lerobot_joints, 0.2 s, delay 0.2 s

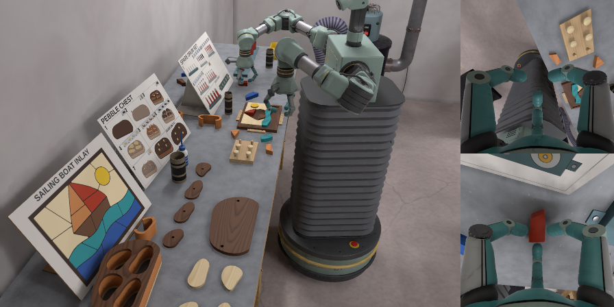R joints 102 63 -109 105 -116 96 -46, 461 -368 17, 0 0 -100, -52 -85 0, 34, tips 0 -25 132, 22 12 133, -22 12 132. L joints 134 68 -107 116 -113 133 -7, 360 361 225, 0 0 -100, 99 -14 0, 37, tips 0 27 133, 23 -14 133, -23 -13 132. Torso joints 326. Base. Camera 582 1763 981, -2 -83 -55, -100 2 0
{"right_j1.pos": 102.0, "right_j2.pos": 62.5, "right_j3.pos": -109.3, "right_j4.pos": 105.3, "right_j5.pos": -116.2, "right_j6.pos": 95.8, "right_j7.pos": -46.1, "right_grip.pos": 24, "right_thumb_x.pos": 0.0, "right_thumb_y.pos": -24.9, "right_thumb_z.pos": 132.1, "right_index_x.pos": 21.6, "right_index_y.pos": 12.5, "right_index_z.pos": 132.9, "right_middle_x.pos": -21.5, "right_middle_y.pos": 12.5, "right_middle_z.pos": 132.5, "left_j1.pos": 134.5, "left_j2.pos": 68.0, "left_j3.pos": -106.8, "left_j4.pos": 116.4, "left_j5.pos": -112.9, "left_j6.pos": 132.5, "left_j7.pos": -7.3, "left_grip.pos": 26, "left_thumb_x.pos": 0.0, "left_thumb_y.pos": 27.3, "left_thumb_z.pos": 132.8, "left_index_x.pos": 22.8, "left_index_y.pos": -13.5, "left_index_z.pos": 132.7, "left_middle_x.pos": -22.9, "left_middle_y.pos": -12.9, "left_middle_z.pos": 132.4, "t1.pos": 326.3, "forward.pos": 0.0, "left.pos": 0.0, "turn_left.pos": 0.0}

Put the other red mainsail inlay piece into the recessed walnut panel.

{"right_j1.pos": 101.9, "right_j2.pos": 62.4, "right_j3.pos": -109.3, "right_j4.pos": 105.4, "right_j5.pos": -116.2, "right_j6.pos": 95.8, "right_j7.pos": -45.8, "right_grip.pos": 18, "right_thumb_x.pos": 0.0, "right_thumb_y.pos": -19.3, "right_thumb_z.pos": 132.1, "right_index_x.pos": 17.6, "right_index_y.pos": 10.5, "right_index_z.pos": 132.0, "right_middle_x.pos": -18.0, "right_middle_y.pos": 10.5, "right_middle_z.pos": 132.5, "left_j1.pos": 134.4, "left_j2.pos": 68.0, "left_j3.pos": -106.8, "left_j4.pos": 116.4, "left_j5.pos": -112.9, "left_j6.pos": 132.5, "left_j7.pos": -7.3, "left_grip.pos": 27, "left_thumb_x.pos": 0.0, "left_thumb_y.pos": 26.7, "left_thumb_z.pos": 132.8, "left_index_x.pos": 22.9, "left_index_y.pos": -13.7, "left_index_z.pos": 132.6, "left_middle_x.pos": -23.1, "left_middle_y.pos": -13.0, "left_middle_z.pos": 132.3, "t1.pos": 326.3, "forward.pos": 0.1, "left.pos": -0.1, "turn_left.pos": 0.0}
